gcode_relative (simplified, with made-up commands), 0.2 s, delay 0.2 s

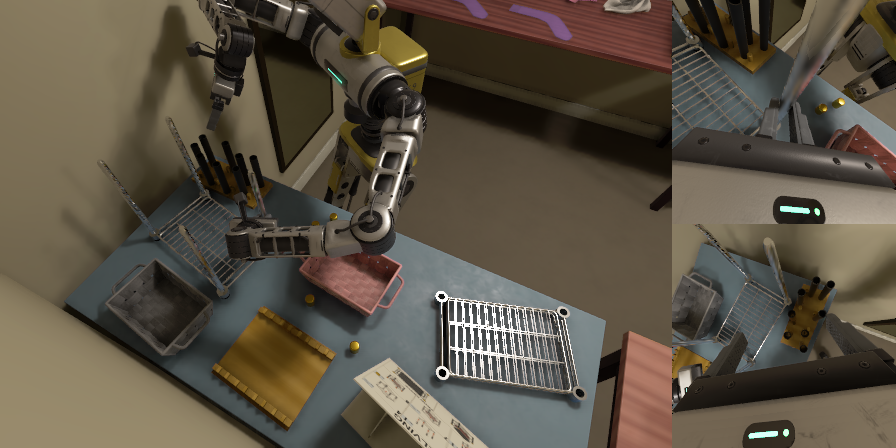R 419 -106 355, 45 -21 -87, -43 -90 -1, 110. L 421 139 162, -41 -65 -64, -85 53 1, 16. Base. Camera 525 756 986, -26 -50 -82, -87 49 -2

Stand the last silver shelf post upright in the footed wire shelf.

T2 G91 G1 X0.0 Y0.0 Z0.0 A0.0 B0.0 C0.0 S37.7
